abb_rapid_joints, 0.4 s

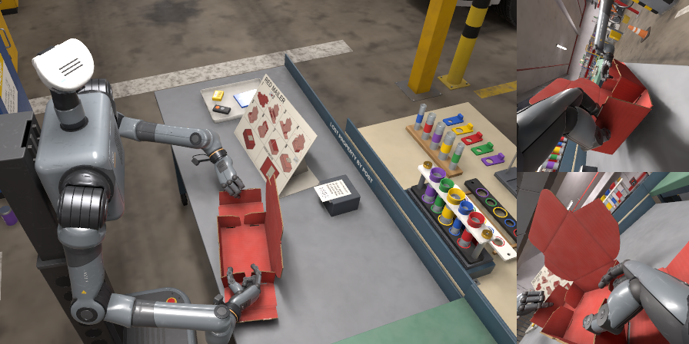R joints -15 15 7 93 100 -63 -6, 434 -179 70, -1 99 -14, 100 0 -9, 38, tips 24 7 124, 26 79 125, 6 44 74, -13 41 65. L joints -7 36 -20 119 71 -48 -83, 469 115 105, 52 -26 -81, 5 96 -28, 0, tips 16 -37 123, 24 -50 123, 6 -44 72, -13 -40 64. Torso joints 765. Base. Camera 327 -996 1353, 13 69 -71, 98 -19 0
T_ROB_R: MoveAbsJ [-14.9,14.6,7.1,93.3,100.2,-62.9,-5.8], vmax, fine, tool0;
T_ROB_R: g_MoveTo 37.9;
T_ROB_R: Set_thumb [24.2,7.1,123.6];
T_ROB_R: Set_index [26.5,79.2,125.0];
T_ROB_R: Set_middle [5.6,43.8,73.7];
T_ROB_R: Set_ring [-13.2,40.9,64.8];
T_ROB_L: MoveAbsJ [-7.3,36.2,-20.1,119.3,71.3,-48.3,-83.0], vmax, fine, tool0;
T_ROB_L: g_MoveTo 0.0;
T_ROB_L: Set_thumb [15.9,-37.1,122.6];
T_ROB_L: Set_index [23.8,-50.2,123.4];
T_ROB_L: Set_middle [5.6,-44.1,72.2];
T_ROB_L: Set_ring [-13.2,-40.3,64.5];
Set_torso [765.3];
Set_base [0.0,0.0,0.0];

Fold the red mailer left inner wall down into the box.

T_ROB_R: MoveAbsJ [-14.1,14.6,7.2,91.0,100.2,-63.1,-6.1], vmax, fine, tool0;
T_ROB_R: g_MoveTo 43.3;
T_ROB_R: Set_thumb [17.2,5.8,123.3];
T_ROB_R: Set_index [27.5,87.4,124.6];
T_ROB_R: Set_middle [5.6,43.9,73.9];
T_ROB_R: Set_ring [-13.2,40.9,64.9];
T_ROB_L: MoveAbsJ [0.0,28.9,-34.2,124.1,36.3,-58.8,-60.3], vmax, fine, tool0;
T_ROB_L: g_MoveTo 0.3;
T_ROB_L: Set_thumb [19.7,-52.9,117.2];
T_ROB_L: Set_index [22.9,-35.5,115.6];
T_ROB_L: Set_middle [5.6,-44.1,67.8];
T_ROB_L: Set_ring [-13.2,-40.3,61.5];
